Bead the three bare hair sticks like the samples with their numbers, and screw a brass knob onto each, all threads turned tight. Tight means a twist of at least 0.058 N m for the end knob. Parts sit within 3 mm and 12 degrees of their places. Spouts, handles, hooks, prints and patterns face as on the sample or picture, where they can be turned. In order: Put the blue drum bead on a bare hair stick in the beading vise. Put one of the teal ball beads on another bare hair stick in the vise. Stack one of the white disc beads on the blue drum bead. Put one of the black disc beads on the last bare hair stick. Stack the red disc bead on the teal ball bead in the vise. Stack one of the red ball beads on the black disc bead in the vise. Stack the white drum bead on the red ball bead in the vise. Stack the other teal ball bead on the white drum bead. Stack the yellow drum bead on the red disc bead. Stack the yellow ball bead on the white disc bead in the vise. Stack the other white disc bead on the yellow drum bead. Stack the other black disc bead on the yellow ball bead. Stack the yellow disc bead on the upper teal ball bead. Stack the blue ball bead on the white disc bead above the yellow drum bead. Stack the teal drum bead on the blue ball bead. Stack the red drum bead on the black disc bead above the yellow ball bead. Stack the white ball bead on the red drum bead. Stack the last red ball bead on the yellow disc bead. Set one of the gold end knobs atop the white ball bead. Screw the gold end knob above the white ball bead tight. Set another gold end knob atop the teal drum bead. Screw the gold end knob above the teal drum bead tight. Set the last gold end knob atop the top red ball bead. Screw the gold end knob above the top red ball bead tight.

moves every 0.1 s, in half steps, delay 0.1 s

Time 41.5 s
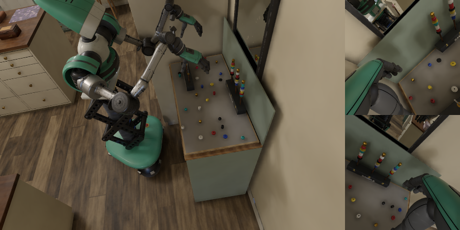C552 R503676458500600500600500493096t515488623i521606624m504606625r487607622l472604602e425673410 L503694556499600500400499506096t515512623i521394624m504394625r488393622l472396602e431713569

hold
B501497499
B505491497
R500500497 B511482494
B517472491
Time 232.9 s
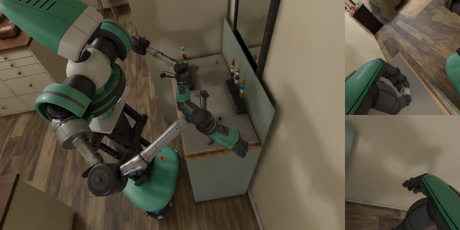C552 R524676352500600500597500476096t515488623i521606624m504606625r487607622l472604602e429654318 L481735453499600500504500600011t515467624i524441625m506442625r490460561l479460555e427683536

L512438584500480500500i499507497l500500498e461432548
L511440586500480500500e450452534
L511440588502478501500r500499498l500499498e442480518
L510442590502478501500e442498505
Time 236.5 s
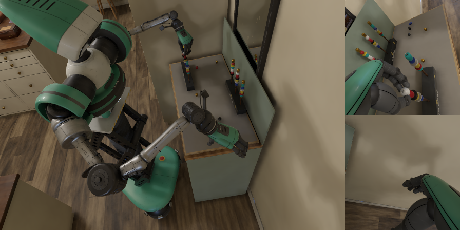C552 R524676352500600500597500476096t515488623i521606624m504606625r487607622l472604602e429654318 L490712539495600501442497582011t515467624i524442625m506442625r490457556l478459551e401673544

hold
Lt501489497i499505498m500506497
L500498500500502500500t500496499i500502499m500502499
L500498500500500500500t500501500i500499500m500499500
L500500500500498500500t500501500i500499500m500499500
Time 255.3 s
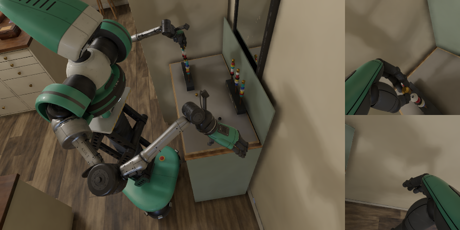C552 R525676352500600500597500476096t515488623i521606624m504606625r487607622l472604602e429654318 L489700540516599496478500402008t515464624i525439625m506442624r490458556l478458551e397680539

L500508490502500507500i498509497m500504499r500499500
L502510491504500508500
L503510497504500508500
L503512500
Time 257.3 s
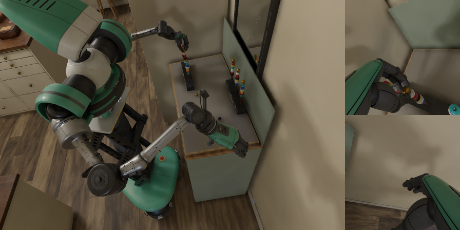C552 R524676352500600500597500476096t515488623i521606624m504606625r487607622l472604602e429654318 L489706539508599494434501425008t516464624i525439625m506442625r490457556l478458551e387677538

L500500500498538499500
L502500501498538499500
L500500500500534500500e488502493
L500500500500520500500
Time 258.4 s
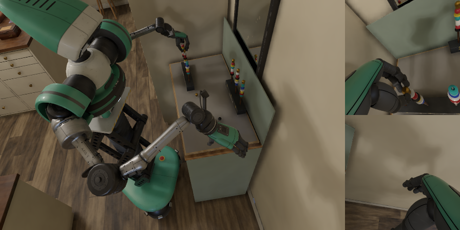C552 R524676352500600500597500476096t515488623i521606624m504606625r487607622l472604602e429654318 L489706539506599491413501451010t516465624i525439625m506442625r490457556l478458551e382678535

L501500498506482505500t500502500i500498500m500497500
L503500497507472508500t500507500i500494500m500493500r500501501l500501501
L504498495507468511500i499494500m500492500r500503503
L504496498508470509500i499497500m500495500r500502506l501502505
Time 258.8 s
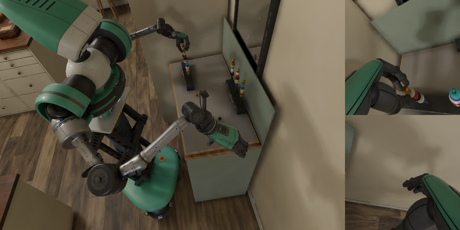C552 R524676352500600500597500476096t515488623i521606624m504606625r487607622l472604602e429654318 L489706539504600494419500441016t515468624i525435625m506438625r490457556l478458551e385678536

L503498500508476506500i499501500l501501504
L501498498505486504500m500501500r500500503l501501506
Lr500500502
Lr500500502l500501504
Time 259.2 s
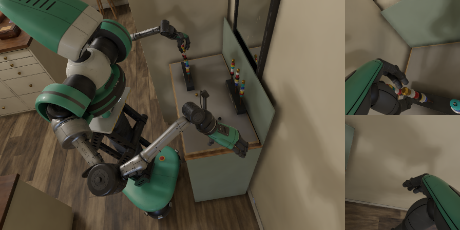C552 R525676352500600500597500476096t515488623i521606624m504606625r487607622l472604602e429654318 L490706539499600500431499428024t515472624i524433625m506433625r490460562l479460556e392678539

Lr500500502l500500502
L500500500500496500500t500498500i500503500m500502500r500500503l500500501
L500502500500476500500t500496499i500502500m500501500r500500502
L500502500499456502500t500491498i500504499m500503499r500500499l500500498
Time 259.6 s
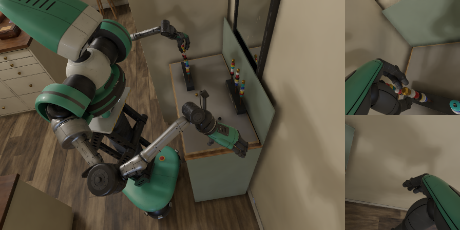C552 R524676352500600500597500476096t515488623i521606624m504606625r487607622l472604602e429654318 L490705539499600500434499425022t515472624i524435625m506435625r490460565l479461560e392678539

L501500498499446502500t500499500i500501500m501500500r500500501l501500500e552500511
L503498500500446500500t500495499i500503499m500502499r500500499l500500499
L502498501502466501500t499504501i500499500m500500501r500500501l500500501
L500498500502488501500
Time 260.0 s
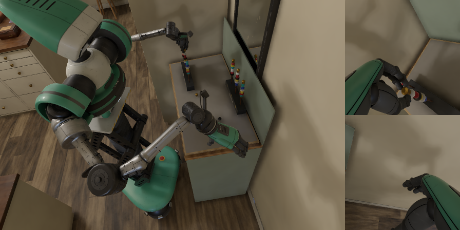C552 R525676352500600500597500476096t515488623i521606624m504606625r487607622l472604602e429654318 L490706539499600499465499406015t515467623i524438625m506436624r490460565l479461559e402678541

Lt500504501
hold
Lt500498500i500501500m500503500
Lt500495500i500503501m500505500
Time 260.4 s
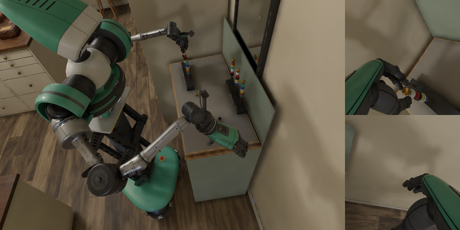C552 R524676352500600500597500476096t515488623i521606624m504606625r487607622l472604602e429654318 L490705539499600500467499406019t515470624i524436625m506436625r490460566l478461559e404678541

L500500500500502500500t500495500m500505500
L500500500500504500500t500495500i500504500m500505500
L500500500500512500500t500501500i500506500m500500499
L498500499498548499500t500501500i500504500
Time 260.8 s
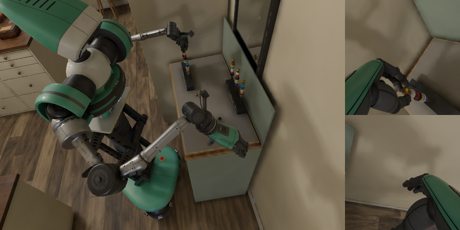C552 R525676352500600500597500476096t515488623i521606624m504606625r487607622l472604602e429654318 L490706539499600500465499406012t515466625i524439626m506441626r490460566l478461559e403678541

L498502499498588499500t500494498i499503499m500503499
L497500500498608499500t501489497i499504498m500506499r500500497l501500497e410484487
L496498502498612499500t501484495i498507497m500508497
L497498500500612497500t501486496m500508497r500500497
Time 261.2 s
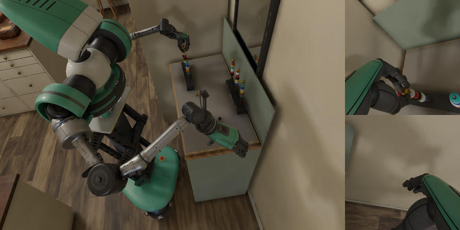C552 R524676352500600500597500476096t515488623i521606624m504606625r487607622l472604602e429654318 L490706539498600499417498445010t515465624i524440626m506441626r490460564l479461558e390677539

L499500502500612497500r500500497l501500498
L499498502500612497500i499508497l500500498
L499498502498612499500r500500497l500500498e537500514
L499498502498614499500t500488496r500500497l500500498
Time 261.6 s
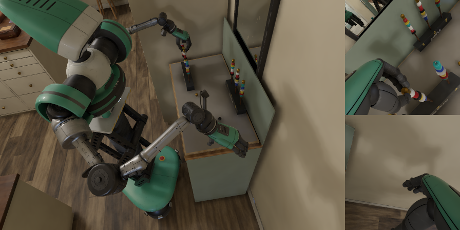C552 R525676352500600500597500476096t515488623i521606624m504606625r487607622l472604602e429654318 L490706539498600500403498523009t516464624i524440626m506441626r491460561l479461555e385671541

L500498500497614497500
L500498500498614499500m499509496r500499498l500499498
L500498500498612499500
L500498500498612499500e593442531
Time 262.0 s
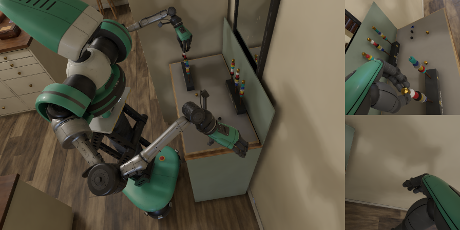C552 R525676352500600500597500476096t515488623i521606624m504606625r487607622l472604602e429654318 L490706539499600500452500588009t515464624i524441625m506441625r491460558l479460553e399669546

L500498500500612500500i499506498r499499499l500499499
L500498500500612500500e594420517
L500498500498612499500
L500498500498612499500r500499499l500499499
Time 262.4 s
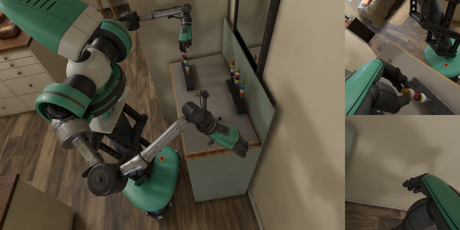C552 R525676352500600500597500476096t515488623i521606624m504606625r487607622l472604602e429654318 L490706539499600499532501595008t515465624i524442625m505441625r490459557l478459552e419655551

L501498498500604500500
L498498499500566500500
hold
Lt499489496i499504499m501507497r500499499
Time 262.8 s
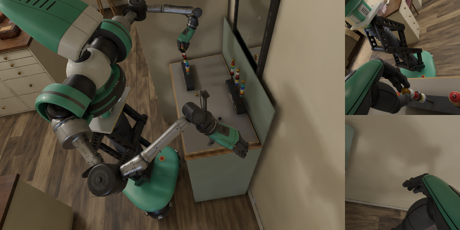C552 R525676351500600500597500476096t515488623i521606624m504606625r487607622l472604602e429654318 L491706539499600500580501560008t516465624i524442625m505442625r490458556l478458551e434640550

Lt499487496
Lt500490497m500506498r500499500
Lt500496499i500501499m499502499r500500501
L500498500500490500500t501500500i500499500m499500500
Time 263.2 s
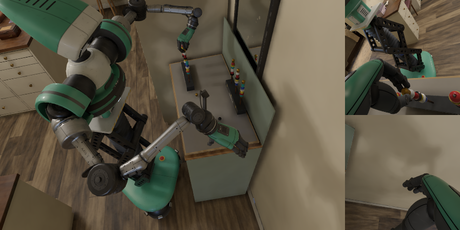C552 R525676352500600500597500476096t515488623i521606624m504606625r487607622l472604602e429654318 L491706539499600499580501560009t515466624i524442625m506441626r490457556l478458551e434640550

L500500500500452500500t501501500i500498500m500499500r500501500
L497500500501414498500t501502500i500498500m500498500
L497500500501396498500t500502500i500497500m500498500e421586506
L497500500500392500500t500503500i500497500m500497500
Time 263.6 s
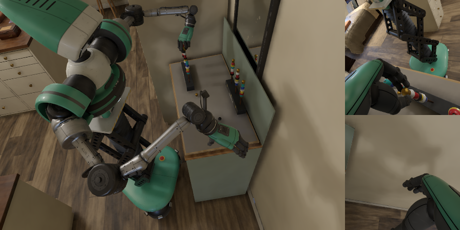C552 R525676352500600500597500476096t515488623i521606624m504606625r487607622l472604602e429654318 L490706539499600500548501588014t515468625i524440625m506439626r490458556l478458551e427648551

L497500500500392503500l500500501
L498498499500392500500m500498499r500501504l500501503e410564481
L498498499500392500500
L497498500500390500500i499499500r500503504l501502505
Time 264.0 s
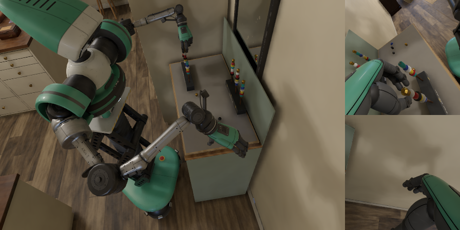C552 R525676352500600500597500476096t515488623i521606624m504606625r487607622l472604602e429654318 L490706539499600500471500596019t515470625i524437625m506437625r490459558l478459553e409664549

L498500499502390501500m501500500r500501505l500501503
L498500499502392501500l500500503
L500500497500394500500r500499503l500500502e439540458
L500500497500392500500r500500503l501501503
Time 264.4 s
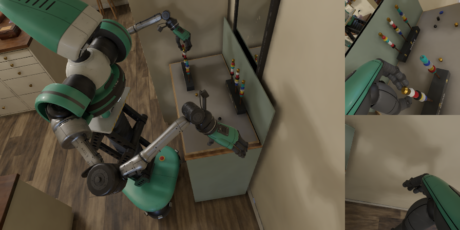C552 R524676352500600500597500476096t515488623i521606624m504606625r487607622l472604602e429654318 L490706540498600500411499545019t515470625i524436625m506436625r490460564l478460557e391673542

L501500496500392500500
L501500496500392500500e495526478
L501500498500392500500
L501500498502390501500
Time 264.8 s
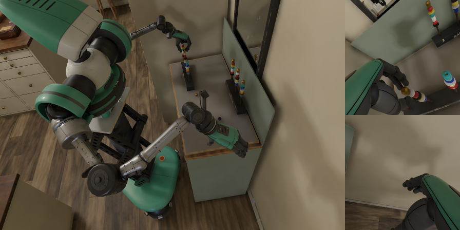C552 R524676352500600500597500476096t515488623i521606624m504606625r487607622l472604602e429654318 L490706539499600499405499468019t515470625i523436625m507436625r490460566l479461559e385679535

L501500498500390503500e569506520
L503500500500398503500
L502500501502436501500
L502500501503476503500
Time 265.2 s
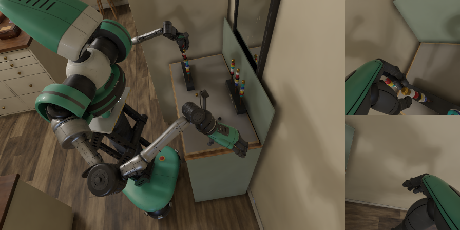C552 R525676352500600500597500476096t515488623i521606624m504606625r487607622l472604602e429654318 L490706538500600499452499412019t515470625i523436625m507436625r490460566l479461559e397683537

L497500500
hold
L499500502499500502500t500496500i500502500m500502500
Lt500494500i500504500m500505500
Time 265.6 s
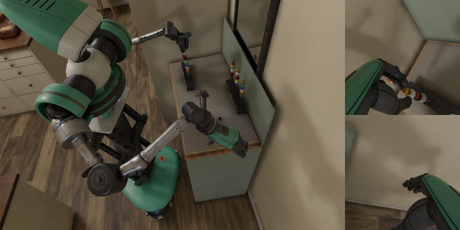C552 R524676352500600500597500476096t515488623i521606624m504606625r487607622l472604602e429654318 L490705539499600500456500410019t515470625i523436625m507436625r490460566l479461559e400683537

L501500498499502502500i500504500
L500500497500504500500t500494500i500505500m500505500
L498500499500512500500t500498499i500501500m500501500
L498502499500548500500t501493498i500503499m500503499r500499499l500500499e454488499
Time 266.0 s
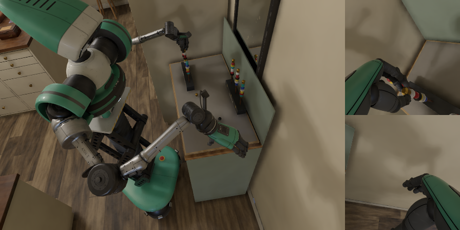C552 R525676352500600500597500476096t515488623i521606624m504606625r487607622l472604602e429654318 L490706539499600500454499411011t515466625i524440626m507440626r490460566l479461559e400683537

L498502499500588500500t501488496i499505498m499506497r500500497l500500497
L497500500498608499500t502485495i499506498m499507497l501500497
L499500502498612499500r500500497
L499500502500612497500t501486495i499508497m500508496r500500497l501499498
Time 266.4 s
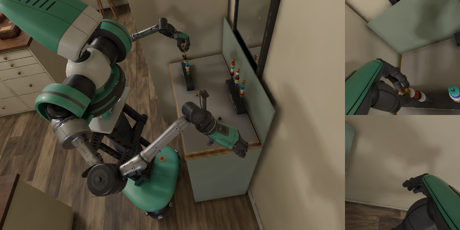C552 R524676352500600500597500476096t515488623i521606624m504606625r487607622l472604602e429654318 L490706539498600499410498455009t516464624i524440625m506440625r491460563l479461557e388680536

L499500502500612497500m500508497l500500498
L500500503498612499500r500500497l500500498
L502500501498612499500i498507498r500500497l500500498
L500500500498612499500
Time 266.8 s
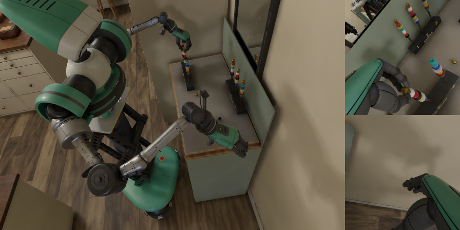C552 R524676352500600500597500476096t515488623i521606624m504606625r487607622l472604602e429654318 L490706539498600500406498535008t516464624i524441625m506441625r491460560l479461554e386674540

L500500500498614499500r499499497l500499498
L500500500498614499500
L500500500498612499500
L501500498500612500500r500499499l500499499e594438527
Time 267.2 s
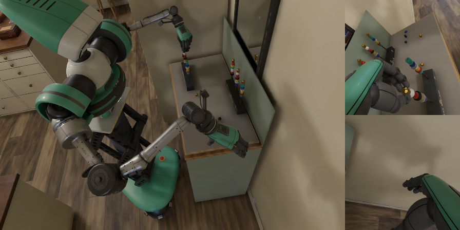C552 R525676352500600500597500476096t515488623i521606624m504606625r487607622l472604602e429654318 L490706540499600499463500593008t515464624i524441625m506441625r490459557l479460552e402668547

L501498498500612500500
L500498500500612500500
L500500500498612499500r500498499
L498498499498610499500
